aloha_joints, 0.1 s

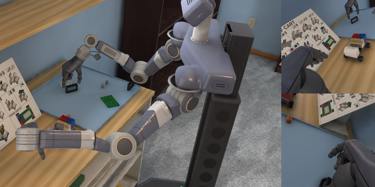R joints 35 45 -31 76 50 -86 -40, 581 -241 83, 1 1 -100, 72 69 2, 49, tips 15 3 124, 15 90 126, 7 44 74, -10 40 66, -21 39 60. L joints 42 73 -38 33 90 -101 -67, 583 336 170, -11 -34 -94, -50 83 -24, 96, tips 15 12 123, 21 -106 124, 4 -106 125, -13 -107 122, -28 -104 102. Torso joints 488. Base. Camera 258 1388 1098, -1 -85 -53, -99 -5 11
[0.728, 1.280, -0.656, 0.574, 1.576, -1.766, -1.174, 1.00, 0.015, 0.012, 0.123, 0.021, -0.106, 0.124, 0.004, -0.106, 0.125, -0.013, -0.107, 0.122, -0.028, -0.104, 0.102, 0.611, 0.792, -0.538, 1.327, 0.870, -1.508, -0.702, 0.51, 0.015, 0.003, 0.124, 0.015, 0.090, 0.126, 0.007, 0.044, 0.074, -0.010, 0.040, 0.066, -0.021, 0.039, 0.060, 0.488, 0.000, 0.000, 0.000]

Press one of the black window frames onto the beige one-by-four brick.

[0.728, 1.280, -0.656, 0.573, 1.576, -1.766, -1.175, 1.00, 0.015, 0.012, 0.123, 0.021, -0.106, 0.124, 0.004, -0.106, 0.125, -0.013, -0.107, 0.122, -0.028, -0.104, 0.102, 0.661, 0.813, -0.537, 1.268, 0.878, -1.483, -0.727, 0.51, 0.015, 0.003, 0.124, 0.015, 0.090, 0.125, 0.007, 0.044, 0.074, -0.010, 0.040, 0.066, -0.021, 0.039, 0.059, 0.488, 0.000, 0.000, 0.000]
